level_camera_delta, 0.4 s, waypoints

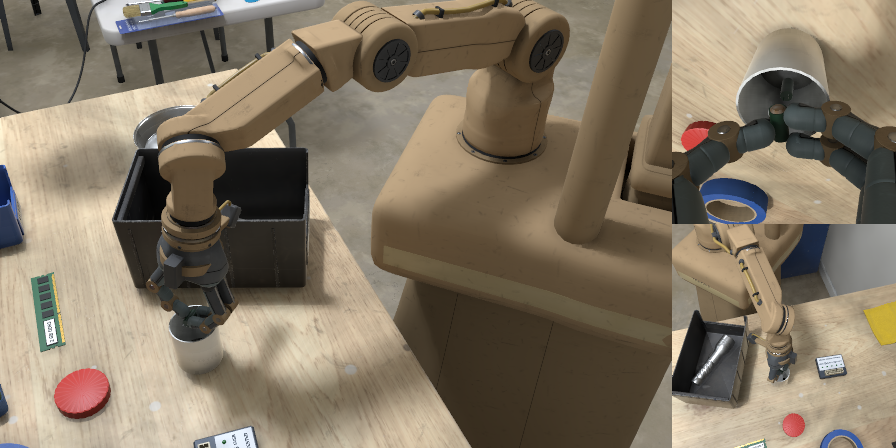R -167 620 519, -12 99 -8, 92 8 -37, 5, tips 0 -12 108, 10 7 109, -10 7 109. Camera 691, 0 67 74, 100 0 0

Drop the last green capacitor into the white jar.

R500500500500500500523t500488500i500515500m500514500
